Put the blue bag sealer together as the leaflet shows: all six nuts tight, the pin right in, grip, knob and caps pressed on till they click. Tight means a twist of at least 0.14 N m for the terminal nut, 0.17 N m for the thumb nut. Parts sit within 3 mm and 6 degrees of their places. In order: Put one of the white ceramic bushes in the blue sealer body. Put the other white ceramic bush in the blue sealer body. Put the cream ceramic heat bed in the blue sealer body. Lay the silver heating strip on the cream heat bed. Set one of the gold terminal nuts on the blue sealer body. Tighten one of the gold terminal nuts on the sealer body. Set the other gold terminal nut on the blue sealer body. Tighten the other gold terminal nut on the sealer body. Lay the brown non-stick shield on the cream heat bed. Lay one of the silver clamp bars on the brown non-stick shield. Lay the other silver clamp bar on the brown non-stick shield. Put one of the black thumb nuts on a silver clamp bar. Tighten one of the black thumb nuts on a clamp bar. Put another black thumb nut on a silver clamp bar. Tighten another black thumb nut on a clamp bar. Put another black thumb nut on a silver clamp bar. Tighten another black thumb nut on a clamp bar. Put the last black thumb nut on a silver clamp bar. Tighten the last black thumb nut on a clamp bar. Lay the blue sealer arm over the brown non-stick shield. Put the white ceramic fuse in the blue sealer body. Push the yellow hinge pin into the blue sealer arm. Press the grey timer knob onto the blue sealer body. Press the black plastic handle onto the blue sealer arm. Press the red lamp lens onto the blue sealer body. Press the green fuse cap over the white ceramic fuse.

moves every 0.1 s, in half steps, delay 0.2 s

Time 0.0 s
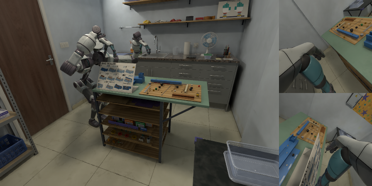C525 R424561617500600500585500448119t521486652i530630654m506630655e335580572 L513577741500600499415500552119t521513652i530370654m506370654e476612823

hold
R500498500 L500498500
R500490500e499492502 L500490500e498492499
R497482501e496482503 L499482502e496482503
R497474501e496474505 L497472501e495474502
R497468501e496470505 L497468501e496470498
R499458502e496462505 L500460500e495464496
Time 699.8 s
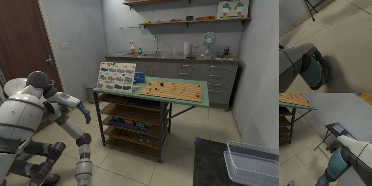C525 R411611410500600500600500499119t521486652i530630654m506630655e364627321 L404853422500600500400500501000t524453633i528433635m509446586e351753526

hold
Lm500500496
hold
Lm500499498
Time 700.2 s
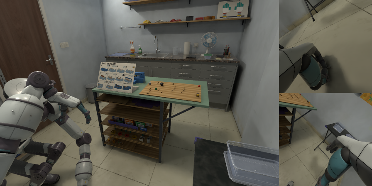C525 R411611410500600500600500499119t521486652i530630654m506630655e364627321 L404853422500600500400500501000t524453633i528433635m509446582e351753526

hold
hold
L500496500m500499499
L500492500
L501488498
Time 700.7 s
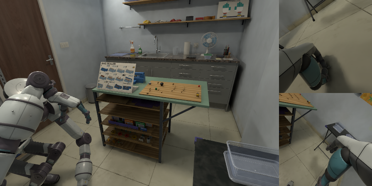C525 R411611410500600500600500499119t521486652i530630654m506630655e364627321 L404853422500600500400500501000t524453633i528433635m509445579e351753526

L500488500
L500488500
L500490500
hold
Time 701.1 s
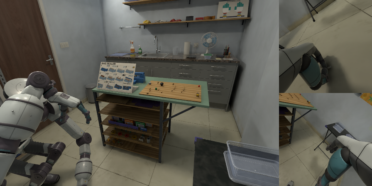C525 R411611410500600500600500499119t521486652i530630654m506630655e364627321 L404851422500600500400500501000t524453633i528433635m509444578e351753527

L502498501
hold
hold
hold
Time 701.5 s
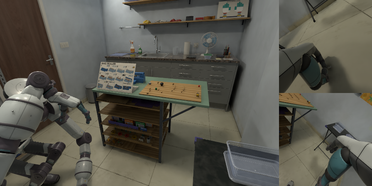C525 R411611410500600500600500499119t521486652i530630654m506630655e364627321 L404850422500600500400500501000t524453633i528433635m509444578e352753528

R500498500
R500494500e500494500 L498496499e484504501
R500488500e497488501 L498488499e467508499
R497482501e497482501 L500480500e458506499
R497474501e496478503 L500474500e459500498
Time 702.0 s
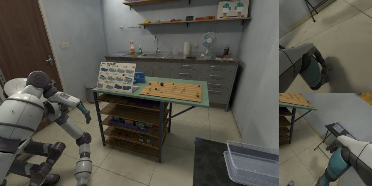C525 R411611410500600500600500499119t521486652i530630654m506630655e364626321 L404849422500600500400500501000t524453633i528433635m509444578e351753528

R500468500e496470503 L500468500t500497499i501504497e462490497
R500460500e494464504 L500462500e462482495
R497452501e494458504 L500454500e461476494
R497446501e495456506 L500448500e461472494
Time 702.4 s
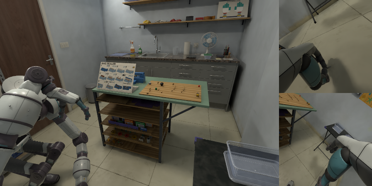C525 R411605410500600500600500499119t521486652i530630654m506630655e363621322 L404843422499600500400499501000t524453633i528433635m509444578e342753527

R498446499e496456507 L503444499e465468494
R498450499e495458506 L502450501e469466491
R498452499e493458505 L502452501501500498500e471462490
R497456501e492458503 L500456500e474460489
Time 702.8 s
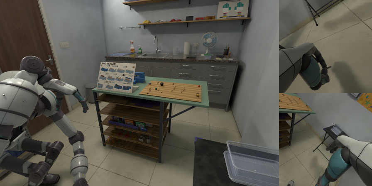C525 R410593410500600500600500499119t521486652i530630654m506630655e363612323 L404832422500600499400500502000t524453633i528433635m509444578e334747526

R499456502499500497500e490458502 L501456498e478458489
R500456500e490460502 L501458498e478458489
R500458500e490460502 L502458501e480456490
R500458500e490458502 L499460502e480456490
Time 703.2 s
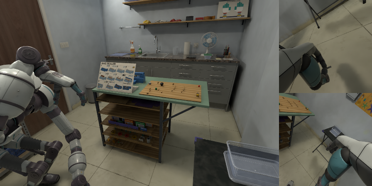C525 R410583410501600500600499499119t521486652i530630654m506630655e361603324 L404822422500600500400500502000t524453633i528433635m509444578e329738524

R500460500e488458501 L502460501e481456489
R500458500e490458502 L501456498499500497500e481456489
R500458500e490458502 L498458499e481454489
R500456500e490456502 L502456501e481452489
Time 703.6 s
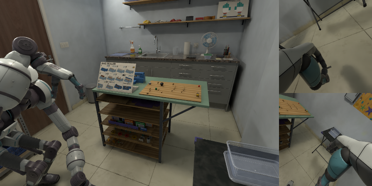C525 R410573410500600500600500499119t521486652i530630654m506630655e358591325 L405812422501600500400501502000t524453633i528433635m509444578e324727521

R500458500e488456501 L500458500e484452488
R500456500e488456501 L500456500e484454488
R500458500e490456502 L500456500e484454488
R500454500e490456502 L500456500e484454488
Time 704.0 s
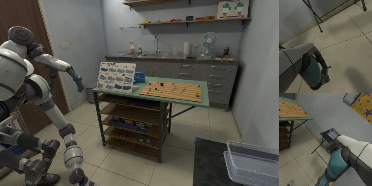C525 R410565410500600500600500499119t521486652i530630654m506630655e357584325 L405804422501600499400501502000t524453633i528433635m509444578e321719520

R500456500e490456502 L500458500e484454488
R500456500e490456502 L500456500e486456488
R500458500e490458502 L498458499e486458488
R500460500e491460500 L500460500e487458489
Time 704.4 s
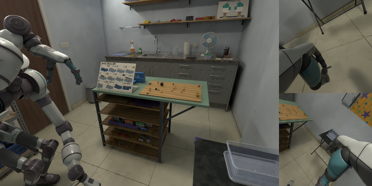C525 R410555410500600500600500499119t521486652i530630654m506630655e355574326 L405794422501600499400501502000t524453633i528433635m509444578e318709517

R502460501e493460501 L500458500e487458489
R503460499e493460501 L498460499e487458489
R501458498e493458501 L500458500e487458489
R501458498e493458501 L500458500e487458489
